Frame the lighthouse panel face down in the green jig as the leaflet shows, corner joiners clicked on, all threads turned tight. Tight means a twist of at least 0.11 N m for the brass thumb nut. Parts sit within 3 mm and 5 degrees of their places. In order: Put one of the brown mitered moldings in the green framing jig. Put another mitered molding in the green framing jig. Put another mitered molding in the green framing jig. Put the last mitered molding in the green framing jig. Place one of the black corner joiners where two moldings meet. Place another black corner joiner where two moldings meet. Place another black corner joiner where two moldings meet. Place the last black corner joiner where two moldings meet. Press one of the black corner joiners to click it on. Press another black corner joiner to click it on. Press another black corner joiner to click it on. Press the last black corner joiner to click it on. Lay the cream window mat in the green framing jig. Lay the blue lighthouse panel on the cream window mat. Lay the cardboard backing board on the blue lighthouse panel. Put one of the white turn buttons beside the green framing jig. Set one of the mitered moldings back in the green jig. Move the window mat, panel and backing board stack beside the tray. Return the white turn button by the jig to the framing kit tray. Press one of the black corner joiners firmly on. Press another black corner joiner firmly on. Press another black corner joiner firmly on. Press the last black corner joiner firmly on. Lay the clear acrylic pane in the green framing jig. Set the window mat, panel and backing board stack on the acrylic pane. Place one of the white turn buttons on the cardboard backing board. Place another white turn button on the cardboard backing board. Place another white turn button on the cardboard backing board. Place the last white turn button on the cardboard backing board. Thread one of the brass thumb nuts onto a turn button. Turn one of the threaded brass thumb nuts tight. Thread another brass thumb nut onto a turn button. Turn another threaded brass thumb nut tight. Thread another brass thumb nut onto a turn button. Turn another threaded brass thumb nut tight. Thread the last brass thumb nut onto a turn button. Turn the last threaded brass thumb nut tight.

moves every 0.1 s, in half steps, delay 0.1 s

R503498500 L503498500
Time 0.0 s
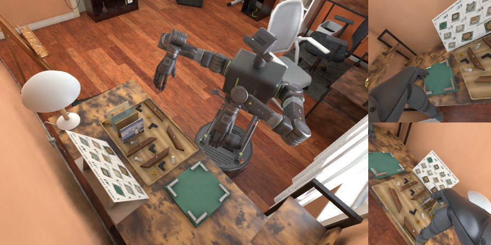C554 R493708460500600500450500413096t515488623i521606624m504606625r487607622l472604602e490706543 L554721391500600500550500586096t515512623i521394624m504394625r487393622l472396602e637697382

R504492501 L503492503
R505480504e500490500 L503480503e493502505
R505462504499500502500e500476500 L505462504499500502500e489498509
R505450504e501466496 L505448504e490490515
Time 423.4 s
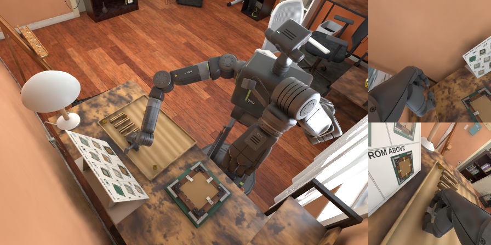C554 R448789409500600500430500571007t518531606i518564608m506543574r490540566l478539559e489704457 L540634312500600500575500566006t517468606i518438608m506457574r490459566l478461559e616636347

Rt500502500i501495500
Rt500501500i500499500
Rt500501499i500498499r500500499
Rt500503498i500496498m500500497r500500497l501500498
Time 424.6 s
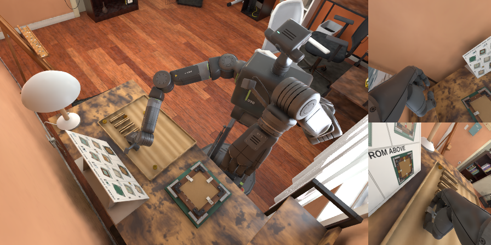C554 R448789409500600500430500571004t518533606i518560608m507543567r490540560l479540554e489704457 L540634312500600500575500566006t517468606i518438608m506457574r490459566l478461559e616636347

R503440500m500501498r500501498l500501498
R505422497500496500500
R512426492500490500500
R523448480500478500500i501493497m500501499r499501499l500501499
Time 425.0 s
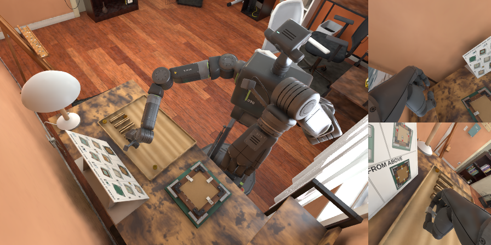C554 R449778408500600500429500570004t518533606i518560608m507544564r490541557l478541552e487699461 L540634312500600500575500566006t517468606i518438608m506457574r490459566l478461559e616636347

R531474471502466501500
R536490468502460501500
R539496465500458500500r500502499e497490503
R540496466498458499500
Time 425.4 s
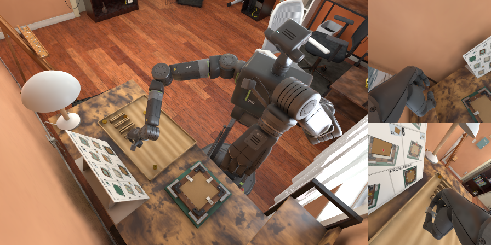C554 R454774402500600500415500552005t518533606i518560608m506545563r490542556l478542551e487697462 L540634312500600500575500566006t517468606i518438608m506457574r490459566l478461559e616636347

R540496466500460500500
R540498466500458500500
R539498465499458502500
R537498466499460502500
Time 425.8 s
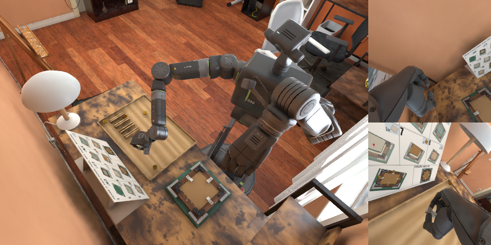C554 R462774395500600500403500525005t518533606i518560608m506545563r490543556l478542551e487696463 L540634312500600500575500566006t517468606i518438608m506457574r490459566l478461559e615636347

R537496466500460500500
R540496466500458500500
R540496466500458500500
R539498468500460500500e500494494
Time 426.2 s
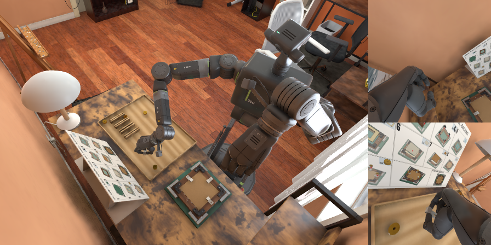C554 R469773388500600500400500496005t518533606i518560608m506545563r490543556l478542551e487696463 L540634312500600500575500566006t517468606i518438608m506457574r490459566l478461559e615636347

R537498466498460499500e500492494
R539496465497458500500
R539498465500458500500
R540498466500460500500
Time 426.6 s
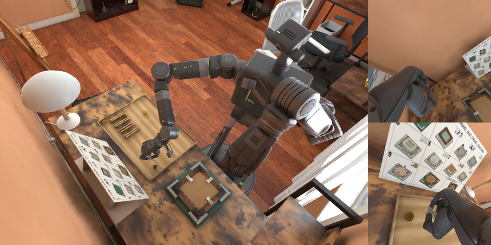C554 R476774381500600500405500468005t518533606i518560608m506545563r490543556l478542551e487695462 L540634312500600500575500566006t517468606i518438608m506457574r490459566l478461559e616636347

R537496466500460500500
R537496466499460502500
R537496466499458502500
R539496468498458499500e499492489
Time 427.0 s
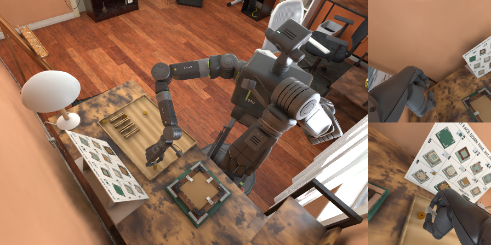C554 R483774374500600500418500443005t518533606i518560608m506545563r490543556l478542551e487695460 L540634312500600500575500566006t517468606i518438608m506457574r490459566l478461559e616636347

R537496466498460499500
R539498465500460500500
R540498466500458500500
R539498468500458500500
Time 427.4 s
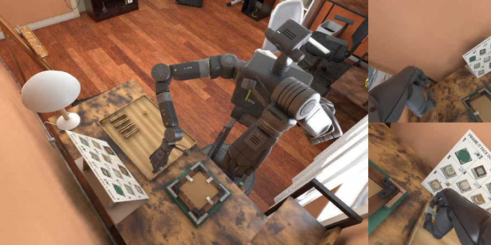C554 R490774368500600500435500424005t518533606i518560608m506545563r490543556l478542551e487694458 L540634312500600500575500566006t517468606i518438608m506457574r490459566l478461559e616636347

R537496466500458500500
R537496466499460502500
R537496466497460500500e502488470
R540498466498460499500
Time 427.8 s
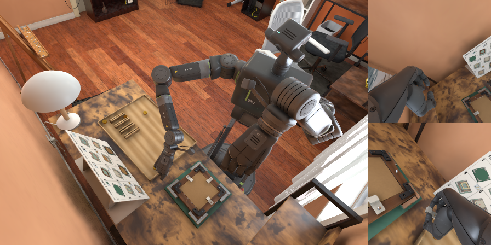C554 R497774361500600500459500409005t518533606i518560608m506545563r490543556l478542551e487694453 L540634312500600500575500566006t517468606i518438608m506457574r490459566l478461559e616636347

R539496465500460500500
R539496465500458500500
R537496466500458500500
R537496466500460500500
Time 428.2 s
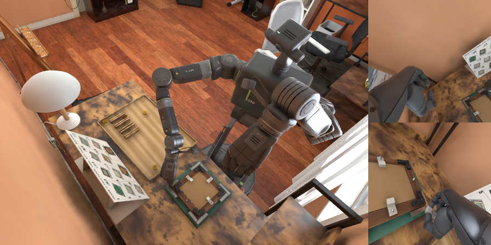C554 R504774354500600500487500401005t518533606i518560608m506545563r490543556l478542551e488691446 L540634312500600500575500566006t517468606i518438608m506457574r490459566l478461559e616636347

R540498466500460500500
R537496466499460502500
R537496466499458502500
R537498466499458502500
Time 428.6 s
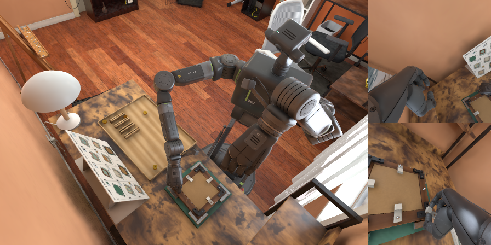C554 R512774347500600500515500401005t518533606i518560608m506545563r490543556l478542551e490687437 L540634312500600500575500566006t517468606i518438608m506457574r490459566l478461559e616636347

R540498466498458499500
R539498468500458500500
R539498468500458500500
R539498468499460502500
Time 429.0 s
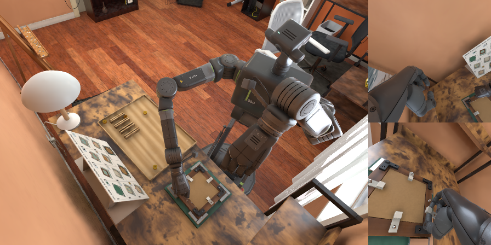C554 R520774339500600500546500411005t518533606i518560608m506545563r490543556l478542551e495694428 L540634312500600500575500566006t517468606i518438608m506457574r490459566l478461559e616636347

R536500468499462502500
R528504477500472500500
R519510487500482500500
R510508495
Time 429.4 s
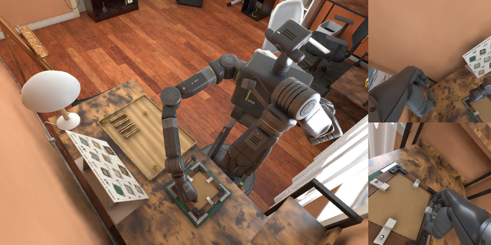C554 R526774333500600500565500424005t518533606i518560608m506545563r490543556l478542551e500700422 L541634312500600500575500566006t517468606i518438608m506457574r490459566l478461559e616636347

hold
hold
hold
Rt501504499i502493496
R502500501499498502500
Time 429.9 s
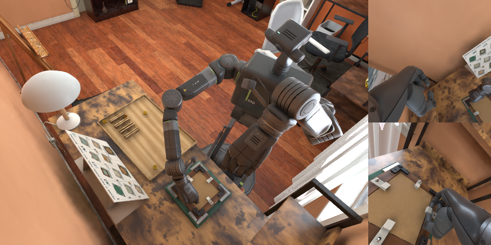C554 R526775333500600500567500425005t518533606i518560608m506545563r490543556l478542551e501700421 L540634312500600500575500566006t517468606i518438608m506457574r490459566l478461559e616636347

R502504504497494503500
R500506506497494503500
R502508504
R502506501
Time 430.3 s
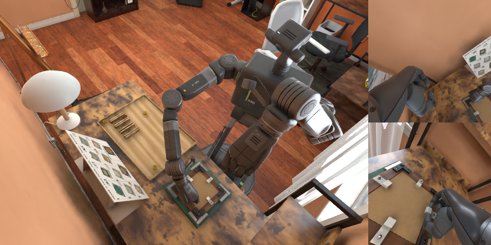C554 R526777333498600499569500428005t518532607i519559608m506545563r490543556l478542551e501701422 L540634312500600500575500566006t517468606i518438608m506457574r490459566l478461559e616636347

hold
hold
hold
R502502501e501498496
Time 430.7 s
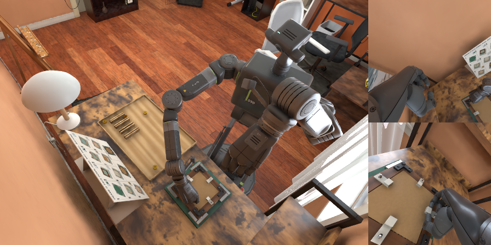C554 R526777333498600499569500428005t518532607i519559607m506545563r490543556l478542551e501702422 L541634312500600500575500566006t517468606i518438608m506457574r490459566l478461559e616636347

R502506501e504500495
R502510501e504504495
R503510500
hold
